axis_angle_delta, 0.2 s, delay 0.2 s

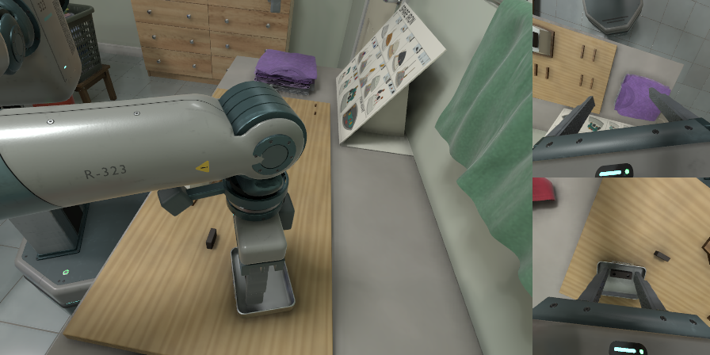R 457 -670 41, 0 0 -100, 9 100 0, 60. L 660 -14 263, 0 0 -100, 0 100 0, 128. Base. Camera 394 -882 448, 24 69 -68, 96 -28 6

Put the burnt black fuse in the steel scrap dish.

right position: -2.0 3.7 4.1; rotation: 0.00 0.00 -1.00 8.2; gripper: 4.2
left position: 0.0 0.0 0.0; rotation: 0.45 0.89 -0.01 0.1
base: 0.0 0.0 0.0
